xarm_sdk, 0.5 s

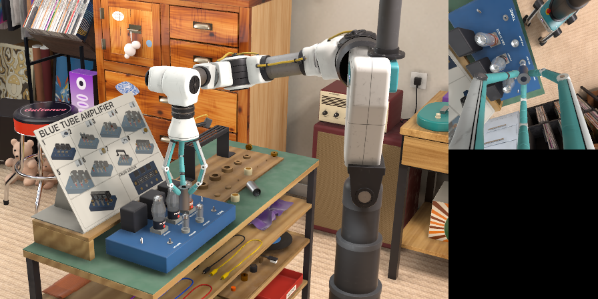R 473 11 183, 0 4 -100, -29 96 4, 22, tips 0 -16 199, 15 9 199, -15 10 199. Base. Camera 149 1747 992, 12 -92 -37, -99 -13 1
arm.set_servo_cartesian([473.1, 11.4, 183.3, 177.6, 0.5, -163.3])
arm.set_gripper_position(107)
arm.move_thumb(0.0, -16.3, 198.5)
arm.move_index(15.2, 9.4, 199.1)
arm.move_middle(-15.2, 9.7, 198.9)
base.move(0.0, 0.0, 0.0)

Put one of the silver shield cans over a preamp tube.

arm.set_servo_cartesian([469.5, 9.1, 154.8, 179.0, 0.2, -163.8])
arm.set_gripper_position(34)
arm.move_thumb(0.0, 2.0, 192.4)
arm.move_index(-10.9, -7.2, 187.1)
arm.move_middle(10.5, -6.0, 187.2)
base.move(0.0, 0.2, 0.0)
